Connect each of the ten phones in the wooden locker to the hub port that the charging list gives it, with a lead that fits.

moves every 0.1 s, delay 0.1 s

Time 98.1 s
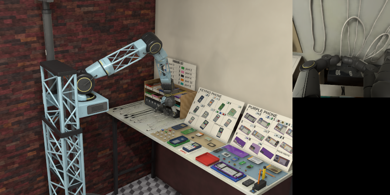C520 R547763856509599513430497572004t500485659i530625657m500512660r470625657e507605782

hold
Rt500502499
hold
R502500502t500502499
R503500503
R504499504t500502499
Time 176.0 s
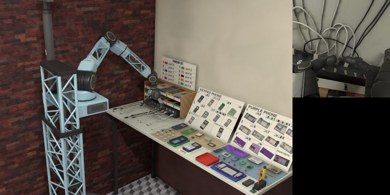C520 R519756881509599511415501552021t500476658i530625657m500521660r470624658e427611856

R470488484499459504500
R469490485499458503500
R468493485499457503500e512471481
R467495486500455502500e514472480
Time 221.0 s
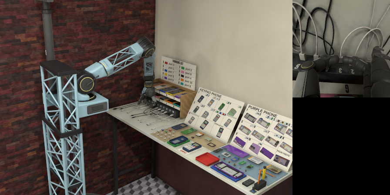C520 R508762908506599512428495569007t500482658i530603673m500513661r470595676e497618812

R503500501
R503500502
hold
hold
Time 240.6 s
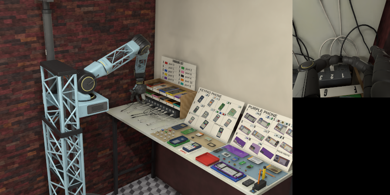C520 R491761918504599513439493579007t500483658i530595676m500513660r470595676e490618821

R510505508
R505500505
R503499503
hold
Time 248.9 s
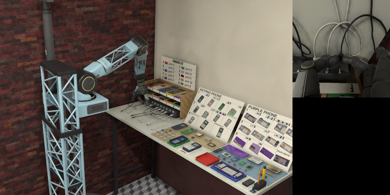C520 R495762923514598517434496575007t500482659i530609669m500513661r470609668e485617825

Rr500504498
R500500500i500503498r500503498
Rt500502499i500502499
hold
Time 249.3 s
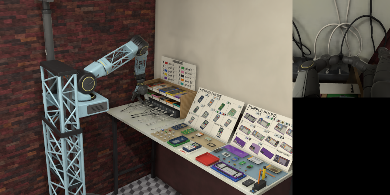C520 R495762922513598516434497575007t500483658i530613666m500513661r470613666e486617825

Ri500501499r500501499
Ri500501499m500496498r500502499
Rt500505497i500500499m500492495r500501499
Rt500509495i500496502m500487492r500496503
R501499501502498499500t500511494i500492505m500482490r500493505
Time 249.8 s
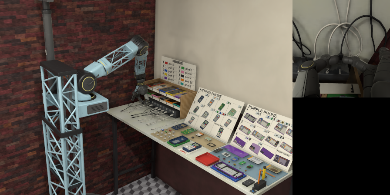C520 R495762922513598516434497575007t500483658i530614665m500513661r470615665e486617825

R502499501503495498500i500492505r500492505
R503498501503494498500i500492505r500492505
R504499501503493498500i500492504r500492505
R503499501503495498500t500512493i500492504m500483489r500492504
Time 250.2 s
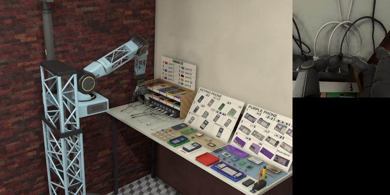C520 R496762923514597519430496572007t500482659i530606670m500513661r470606670e486616825

Ri500493504
hold
Ri500496502r500496502
hold
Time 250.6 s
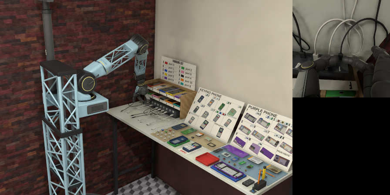C520 R497762923515596522427496568007t500482659i530597675m500513661r470598675e486615824

hold
R502501501
R503501502
R504501503
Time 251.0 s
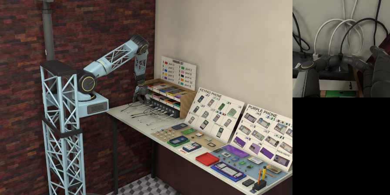C520 R497762923515596522427496568007t500482659i530595676m500513661r470595676e486615824

R504500503
R504501501
hold
R503501499
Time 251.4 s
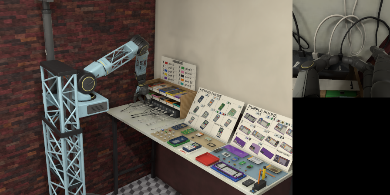C520 R498762924515596522427496568007t500482659i530595676m500513661r470595676e486617824

R503501500
R503501501
R502501502
hold
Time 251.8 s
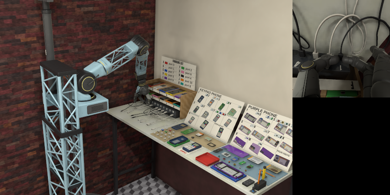C520 R499762924515596522427496568007t500483659i530595676m500513661r470595676e486617824

hold
R502500501t500515490m500477485
R502500501500501500500t500516489m500476484
R502499502500502500500
R502499503499504499500t500517489
R503499504499505499500
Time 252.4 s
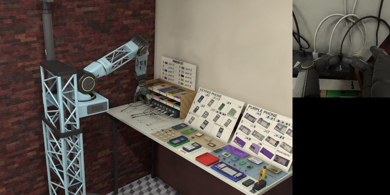C520 R499762925515596522428496570007t500483659i530595676m500513661r470595676e485617825

R504499504499505499500
R504499504500505499500
R505499504500504499500
R505499505e501504501
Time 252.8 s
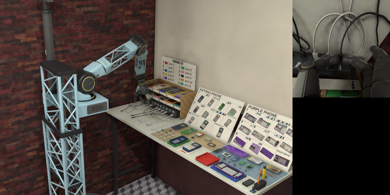C520 R499762925518597519433498575007t500483659i530595676m500513661r470595676e483617827

R506499505
hold
hold
hold
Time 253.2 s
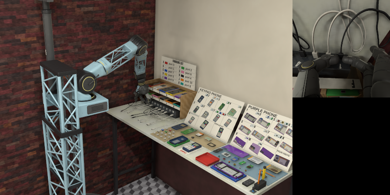C520 R500762926518596519434498575007t500483659i530595676m500513661r470595676e484618827

hold
hold
hold
hold
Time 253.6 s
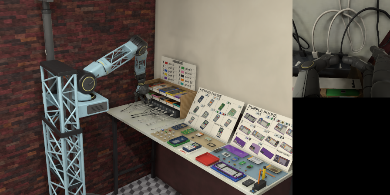C520 R500762926519596519434498575006t500483659i530595676m500513661r470595676e484618827

hold
hold
hold
hold
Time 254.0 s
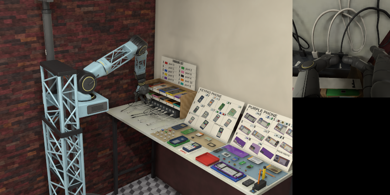C520 R500762926519596519434498575006t500483659i530595676m500513661r470595676e484618827

hold
hold
hold
hold
hold
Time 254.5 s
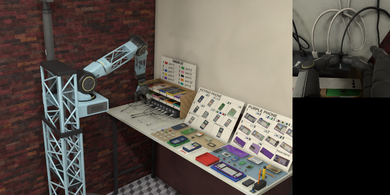C520 R500762926519596519434498575006t500484659i530595676m500513661r470595676e484618827

hold
R501499500500500500500t500508495m500487493
R500500499t500501500m500499500
Rt500499500m500501500
R501499499
R501498499t500498500m500501500
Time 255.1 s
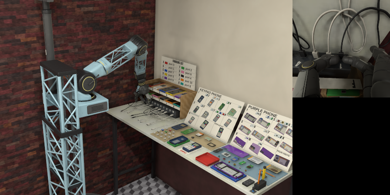C520 R500762926519596519434498575007t500483659i530595676m500513661r470595676e484617827

R501498498t500498500m500501500
R501498498t500494499i500502499m500505499r500502499
R501498497t500494499i500515492m500508498r500515492
R497499495498500503500t500496500i500520489m500506499r500517491
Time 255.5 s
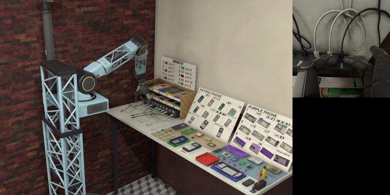C520 R501761925519596519434498575016t500479658i530599674m500518660r470599674e484617826

R493499492495500506500t500499500i500520488m500502500r500516490
R491501491493500509500i500515489r500514490
R491501491494500508500t500504500i500511491m500498500r500514489
R492503494496500506500t500506500m500495500
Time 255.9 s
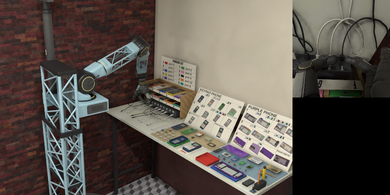C520 R497761922509599512434497575019t500478658i530621660m500520660r470620661e489620824

R495502497m500495500
R498503500t500504500m500495500
R499503502t500503500m500495500
R498503502t500503500m500495500
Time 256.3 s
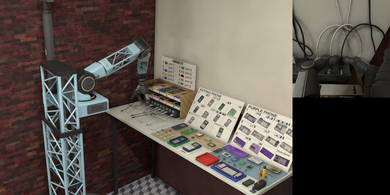C520 R496762921507599510434497575008t500483658i530624657m500514660r470625657e489622824

R498502502t500504500m500495500
R499501501t500504500m500495500
Rt500505499m500495500
R500500500t500505499
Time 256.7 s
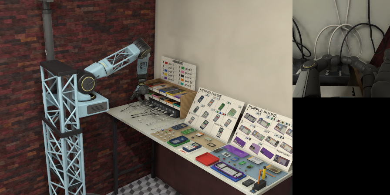C520 R495763922507599510434497575000t500487659i530624657m500509661r470625657e489622824

Rt500501498m500497498r500499500
Rt500503497i500494505m500494495r500496503
Ri500493506m500493495r500493506
Rt500504498i500492506m500493496r500492506
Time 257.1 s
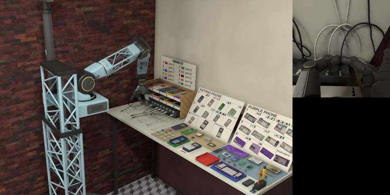C520 R495763922507599510434497575000t500487658i530620661m500509660r470621660e489622824

Ri500492506r500492506
Ri500492506m500494497r500492506
R500499501i500492505r500492505
R501499502499501499500i500492505m500493496r500492505
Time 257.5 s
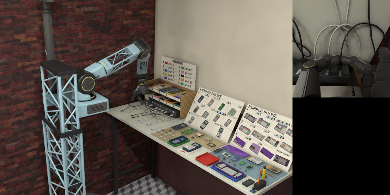C520 R495763922507599510434497575000t500487658i530612667m500509660r470612667e489622824

R502499503i500492505r500492505
R503499504t500505497i500492505m500492496r500492505
R505499505t500506496i500492504m500491495r500492505
R506499506t500507496i500494503m500492495r500493503
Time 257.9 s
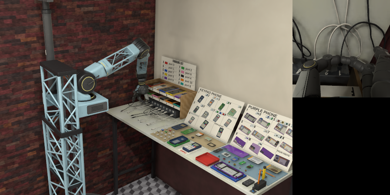C520 R495763922508599509435498576000t500487658i530602673m500506659r470602673e488623825

R507499507i500495502m500491495
R507499507t500508495i500496502m500490494r500497501
R506499506t500505497i500501500m500494497r500501500
R507498507t500503499i500506497m500497499r500506497
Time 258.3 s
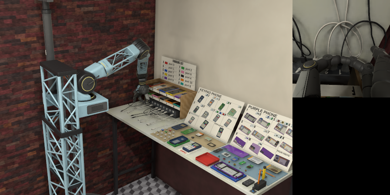C520 R496763923507599509435498576000t500488658i530596676m500506659r470597675e488624826

R509499508i500511494r500510495
R501501501500500500500i500511494r500511494
R500500501t500504498i500509494r500509494
R500500501500499500500i500506496r500506496
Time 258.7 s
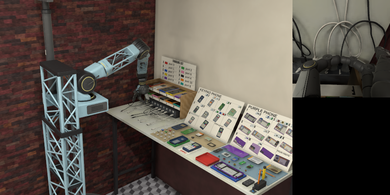C520 R496763923507599509436498577000t500487658i530608669m500506659r470608669e488623826

Ri500504497r500504497
Rr500503498
hold
R501499501
R501498501501499500500i500501500
R500497500
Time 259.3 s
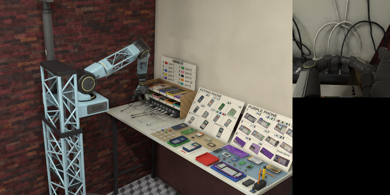C520 R496763923507599509435498576000t500487658i530612666m500506659r470612666e488623826

R499494499
R498491496i500499501m500496498
R496487489t500505497i500498501m500495497r500499501
R494484481r500498501
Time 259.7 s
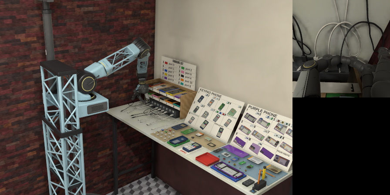C520 R495760922507599510435497576000t500487658i530613667m500506659r470612666e488619824

R489482473t500501498i500503498m500500498r500502499
R483482469t500494500i500510493m500508500r500509493
R480485471t500491501i500512490m500512501r500511491
R482488476t500492501r500510492e496476488
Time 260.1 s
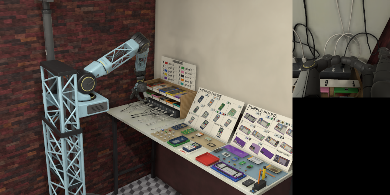C520 R490753912508599510435497576002t500485657i530618663m500511659r470617663e486606818

R489494485t500495500e498488493
Re500497498
Rm500501500
R500500501
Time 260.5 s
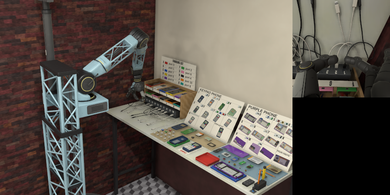C520 R486751907507599510435497576016t500479658i530624657m500519660r470625657e486603816

hold
R500497500
R500492500e501493500
R500484500e500484500
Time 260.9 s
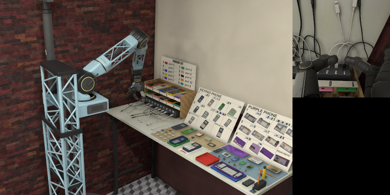C520 R486751907507599510435497576017t500479658i530624657m500519660r470625657e486602816

R500476500e500477500
R500471500e499474498
R500473500e500475498
R500477499e500478500
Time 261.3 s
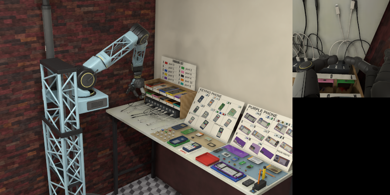C520 R486741907507599510435497576017t500479658i530624657m500519660r470625657e486592815

R500480499e500479501
R500478500e500478500
R500477500e500478500
R500478500e500479500
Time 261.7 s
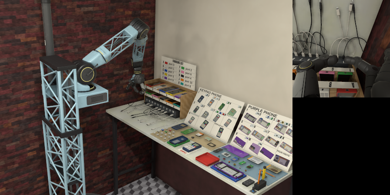C520 R486732907507599510435497576017t500479658i530624657m500519660r470625657e486583815

R500480500e500480501
R500482500e500481501
R500486500e501484503
Re501492502
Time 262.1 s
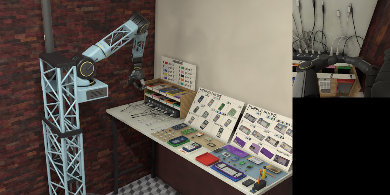C520 R486725907507599510435497576017t500479658i530624657m500519660r470625657e486577816

hold
hold
hold
hold
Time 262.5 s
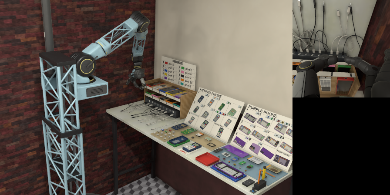C520 R486723907507599510435497576017t500479658i530624657m500519660r470625657e486575816

R494507491495494499500
R487516482489488500500
R480528474479485504500
R479535471471485509500e499547529
